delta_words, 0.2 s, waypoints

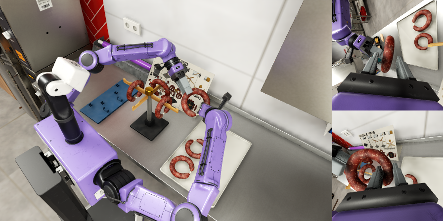R 203 736 674, -1 56 83, 93 31 -19, 31. L 116 690 721, 49 60 -64, -13 77 62, 50. Base. Camera 1104, 3 75 66, 100 -4 0

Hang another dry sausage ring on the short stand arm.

R up 1 tipaway 0 close 10 L right 6 down 8 near 8 tipaway 0 B501500500
